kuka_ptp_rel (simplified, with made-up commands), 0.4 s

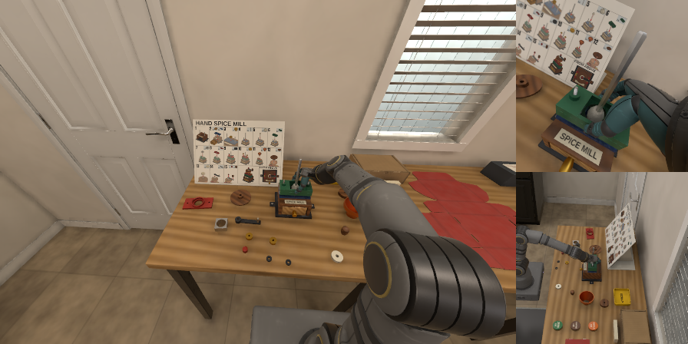R joints 5 4 -2 108 41 38 -25, 516 48 116, 0 41 -91, 100 0 0, 50, tips 13 9 105, 20 71 105, 5 71 105. Torso joints 447. Base. Camera 25 164 571, 78 5 -63, 6 -100 0

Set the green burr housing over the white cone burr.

PTP_REL {A1 0.11, A2 0.41, A3 0.07, A4 0.66, A5 0.97, A6 -0.78, A7 -1.22}
GRIP(34.9)
